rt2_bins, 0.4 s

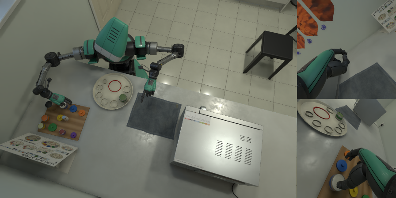R 523 -422 99, 1 1 -100, 35 94 1, 80, tips 15 -1 124, 24 94 126, 6 95 125, -10 40 66, -21 39 59. L 589 212 237, 43 -17 -88, -82 33 -47, 0, tips 33 -78 95, 29 -110 121, 5 -40 64, -10 -38 59, -22 -38 54. Base. Camera 1110 189 1522, -36 3 -93, 9 100 0

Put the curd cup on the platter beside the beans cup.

0 129 106 128 128 129 135 43 128 128 128 128 128 128 128 128 128 128 128 128 128 128 128 128 128 128 128 128 128 255 128 128 128 128 128 128 128 128 128 128 128 128 128 128 128 128 128 128
